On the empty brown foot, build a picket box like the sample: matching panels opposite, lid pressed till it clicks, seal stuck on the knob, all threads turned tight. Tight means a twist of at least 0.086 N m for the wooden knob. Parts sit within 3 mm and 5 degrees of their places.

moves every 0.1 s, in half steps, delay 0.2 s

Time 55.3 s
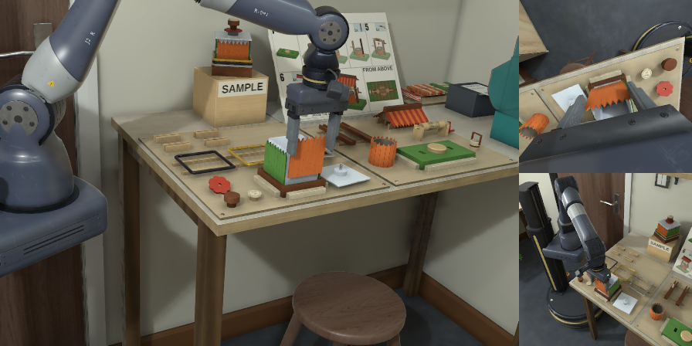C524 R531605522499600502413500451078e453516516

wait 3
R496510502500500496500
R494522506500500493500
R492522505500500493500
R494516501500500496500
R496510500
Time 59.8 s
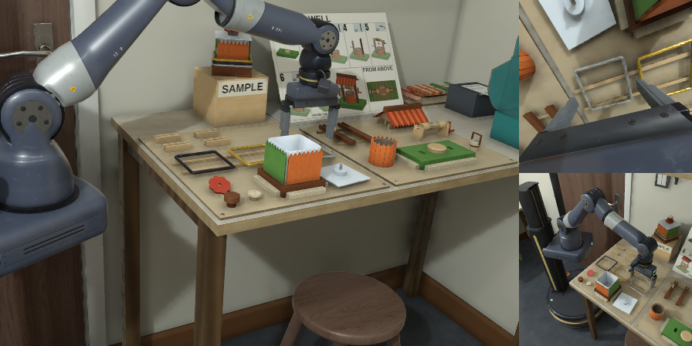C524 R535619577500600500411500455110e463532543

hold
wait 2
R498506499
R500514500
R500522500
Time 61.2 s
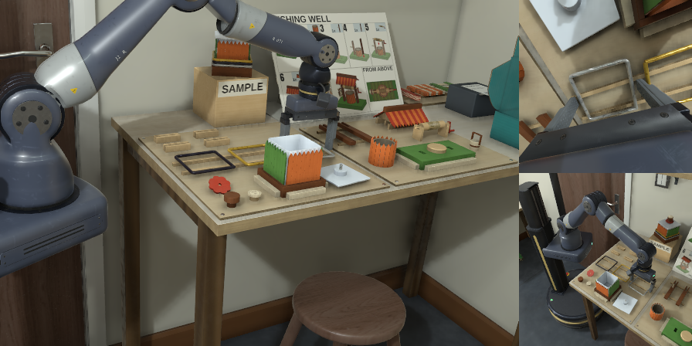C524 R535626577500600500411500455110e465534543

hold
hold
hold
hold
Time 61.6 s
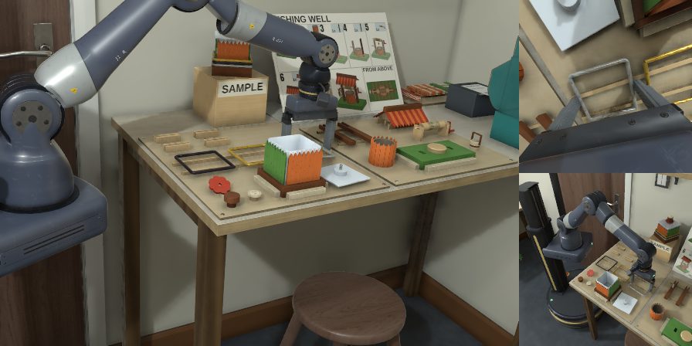C524 R535626577500600500411500455101e465534543

hold
R498484499
R499468497
R496442488
R492422476
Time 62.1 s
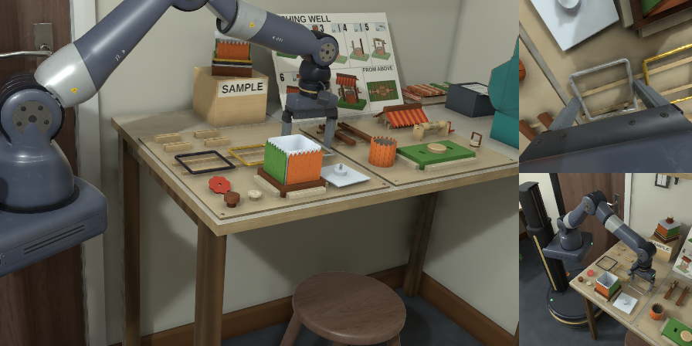C524 R535623577500600500411500455101e464533543

R490414468
R489424462500498500500
R488444459
R487466456
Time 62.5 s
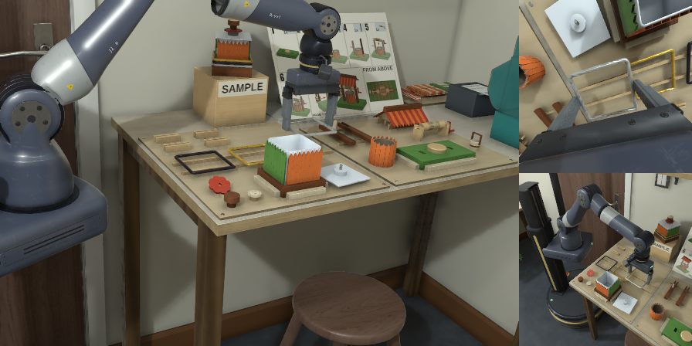C524 R533606571500600500411500455101e459525538

R484484440500498500500
R478494422500496500500
R473496407
R472498402500496500500
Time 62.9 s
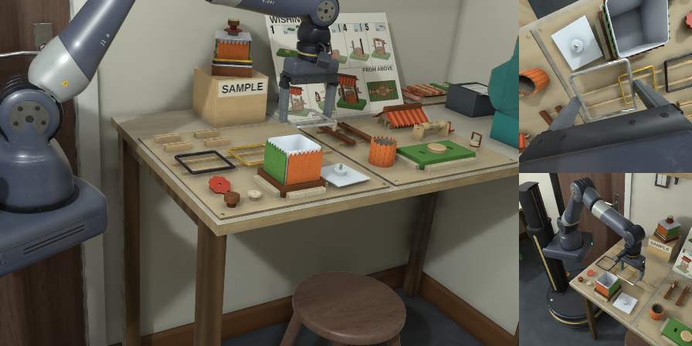C524 R530602558500600500412500453101e454519531

R475498413
R478498430
R485500453497498501500
R490502470
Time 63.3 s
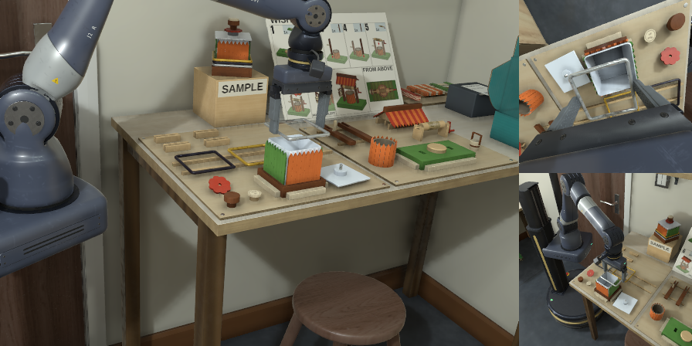C524 R525601540500600501413501451101e447513522

R497500486
hold
hold
hold
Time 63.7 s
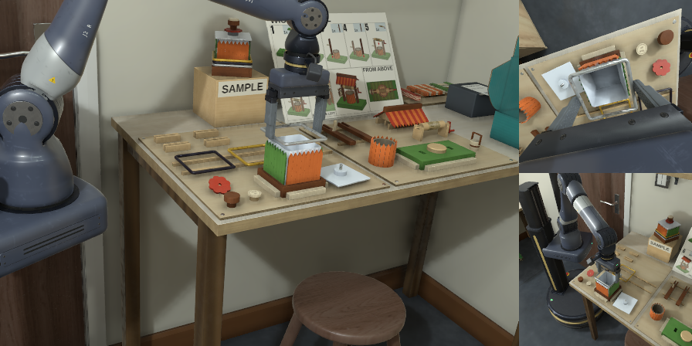C524 R524602536500600500413500451101e447512521

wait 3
R500508496
R502516489
R502522489
R502524494
R499528497
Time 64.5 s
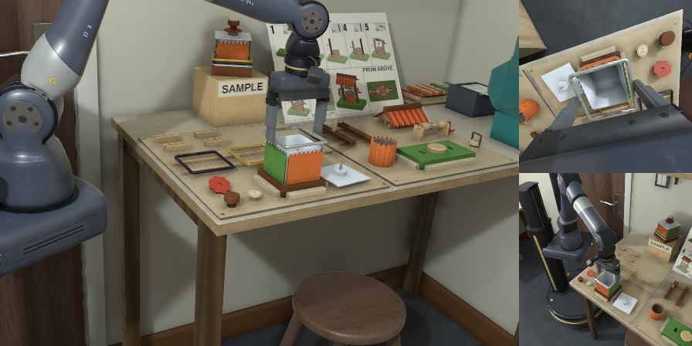C524 R524604535500600500413500451101e448513521

R498532499
R500542500
R500550500
R498548499
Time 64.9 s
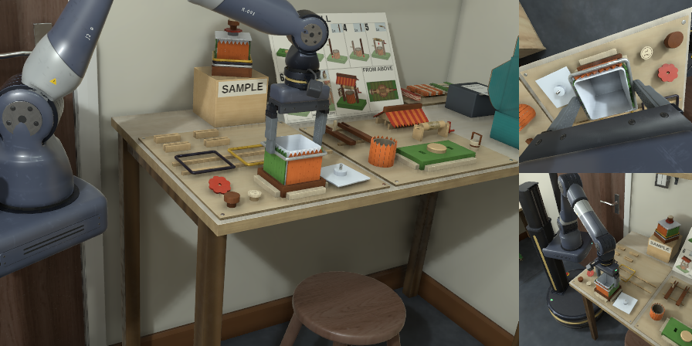C524 R524611534500600500413500451101e451515521

R498536499
R498524499
R498518499
hold
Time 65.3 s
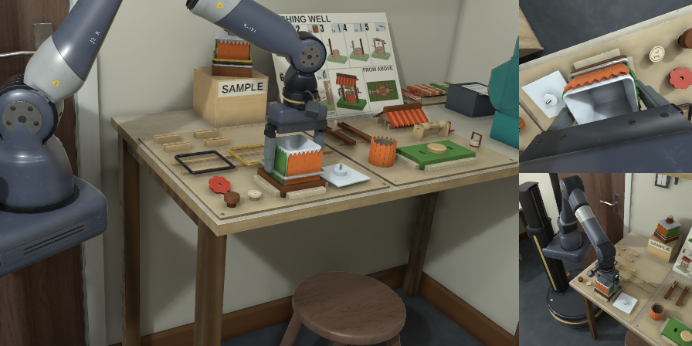C524 R524620534500600500413500451101e454518522

hold
R500500500502500501510
hold
hold
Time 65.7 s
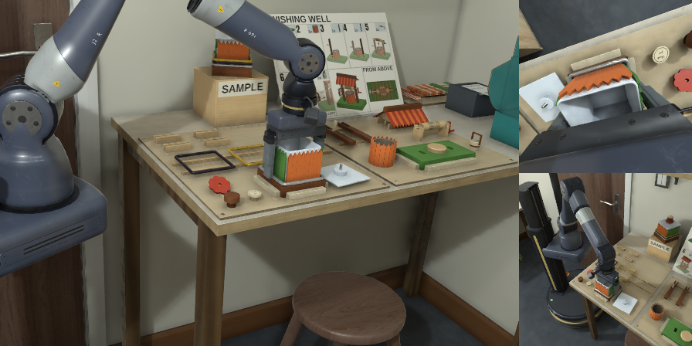C524 R524622534500600500413500451101e455518522

R497500501
hold
hold
hold
R498484499
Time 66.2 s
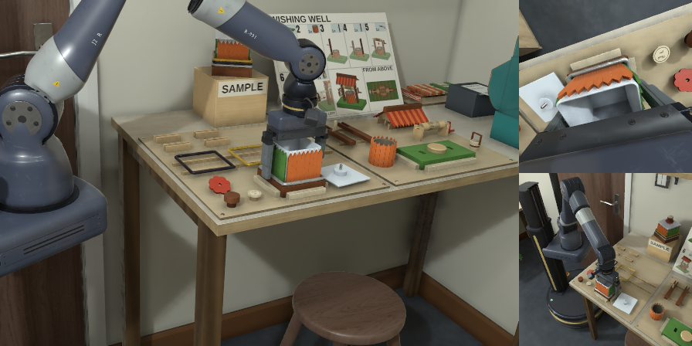C524 R524622534499600500413500451110e455518522

R500466500
R500438500
R498418499
R496418500
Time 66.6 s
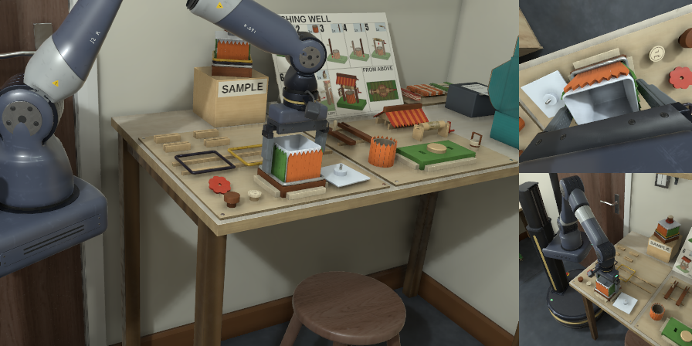C524 R524615534499600500413500451110e452516521

R489432502
R473458509
R453478515
R426500524
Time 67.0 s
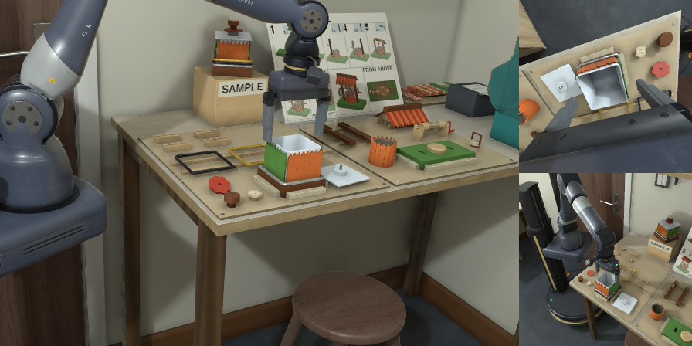C524 R522601535500600500413500451110e445511520

R407512531
R399526533
R400538531500500500500
R406548528
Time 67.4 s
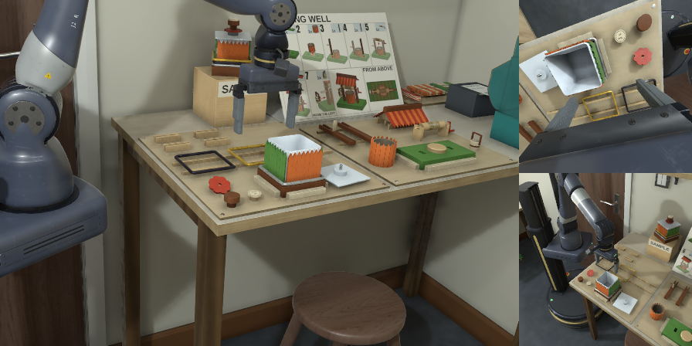C524 R503603541500600500413500451110e432505521

R412554527500500500500
R423550525
R437540522
R458526514
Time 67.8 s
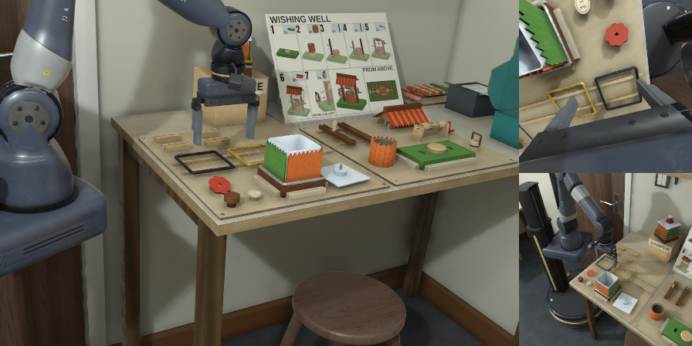C524 R484614548500600500413500451110e424503522

R474516507
R489506502
hold
hold
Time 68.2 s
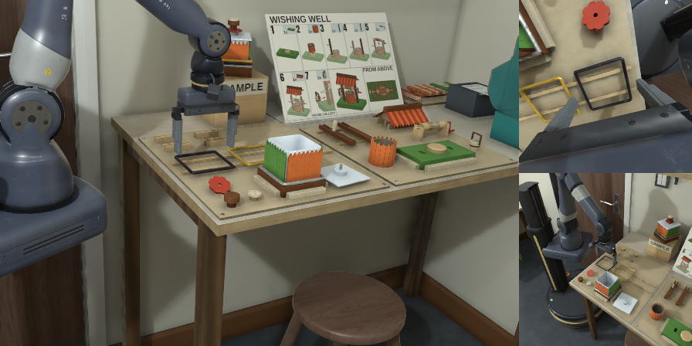C524 R478618550500600500413500451110e422503523

hold
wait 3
R500508500
R502518501
R502526501
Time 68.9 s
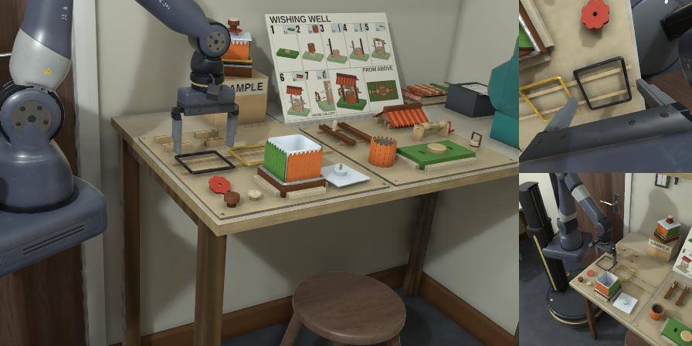C524 R478619550500600500413500451110e423503523

R500530500
R500524500
R500518500
hold
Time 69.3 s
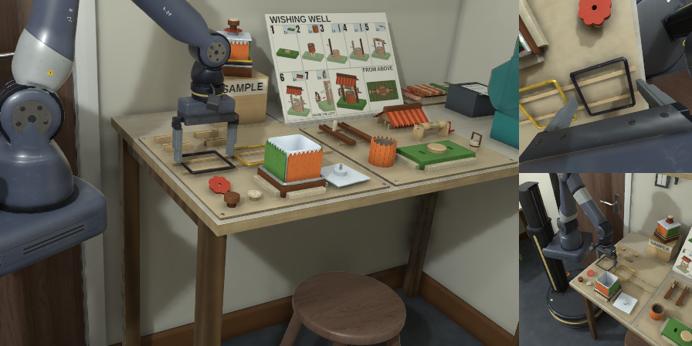C524 R479625550500600500413500451110e427504525

R498504499
hold
R500500500500500500481
hold
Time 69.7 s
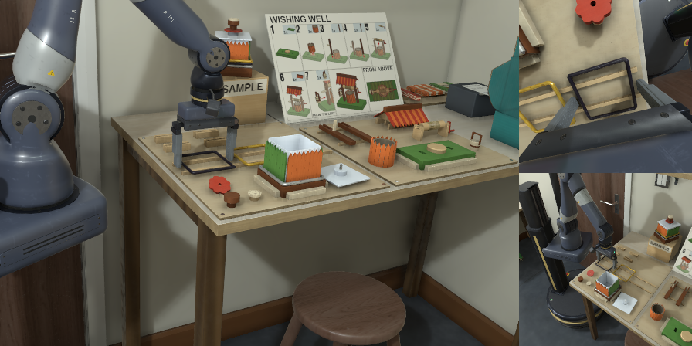C524 R478626550500600500413500451110e428505525

R501500498
hold
hold
hold
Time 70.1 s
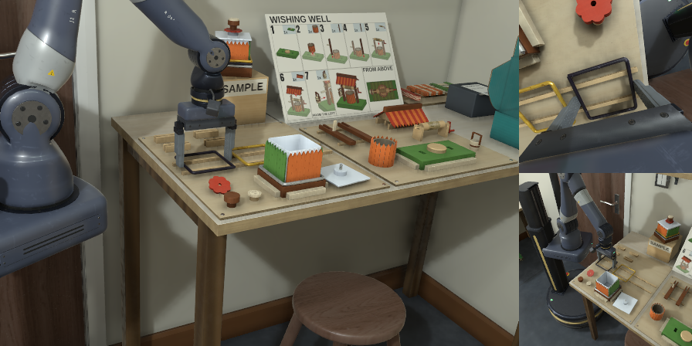C524 R479626550500600500413500451101e428505525

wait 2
R500486500
R503470499
R515446495
R528428489
R542422486
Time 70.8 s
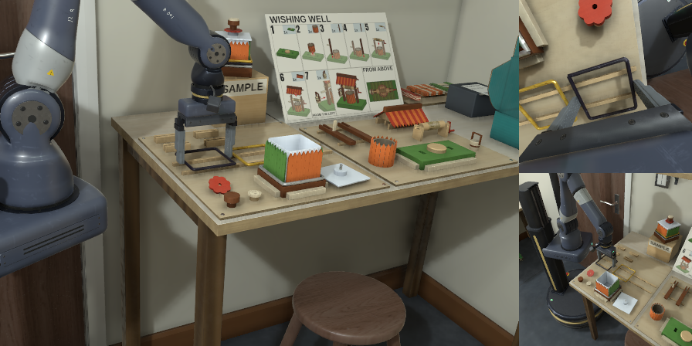C524 R479622550500600500413500451101e425503523

R547428485
R545440486
R535458489
R530478490
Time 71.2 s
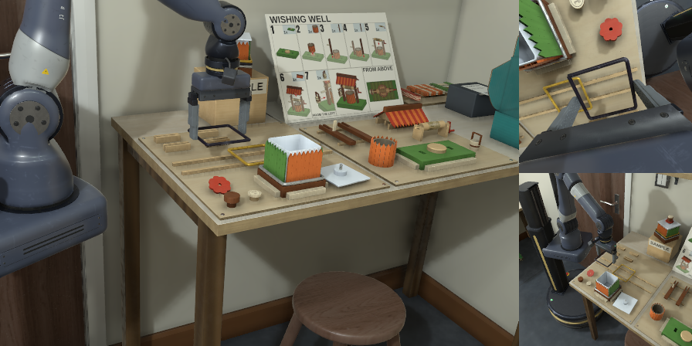C524 R488606547500600500413500451101e422502520

R532492490
R550498484
R574500476
R592500471
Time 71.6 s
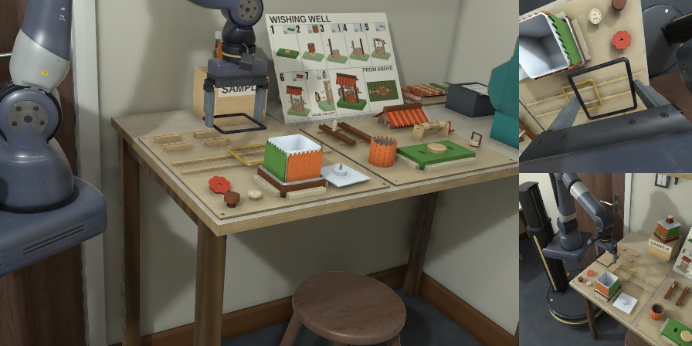C524 R495602545500600500413500451101e427504521

R592500471
R584500472
R569500477
R545502486
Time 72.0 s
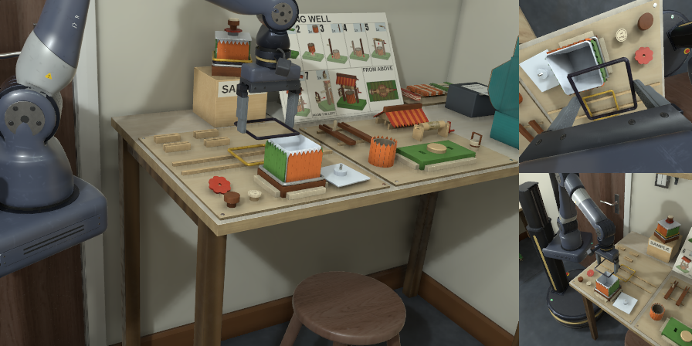C524 R514601539499600500413500451101e441510521

R527502491
hold
R503500499
hold
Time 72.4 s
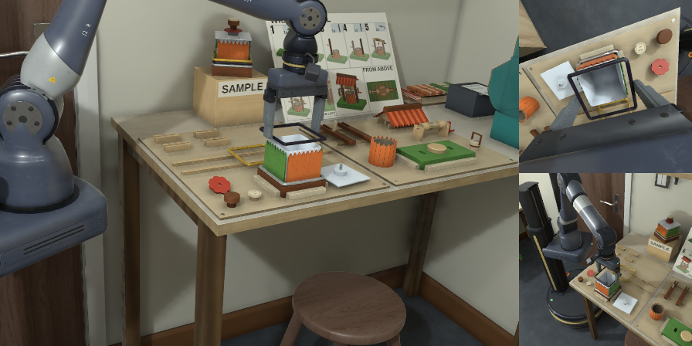C524 R523602536500600500413500451101e447512521

hold
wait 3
R502508494
R502518489
R501526491
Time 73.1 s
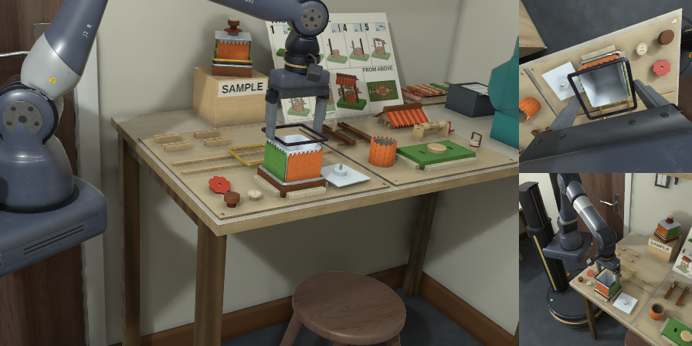C524 R524603535500600500413500451101e447513521

R500530496
R498540499
R500546500
R500546500
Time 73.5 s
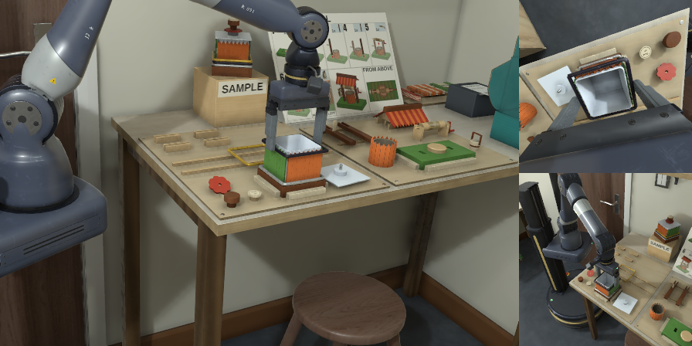C524 R524610534500600500413500451101e450514521

R498544499
R498532499
R498520499
R498510499
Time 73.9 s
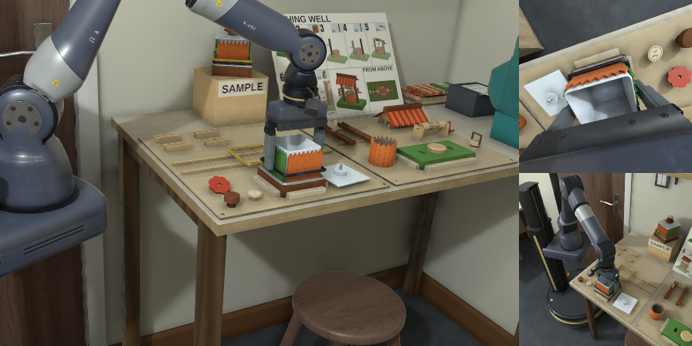C524 R524619534500600500413500451101e453517522

hold
hold
R497500501500500500510
hold
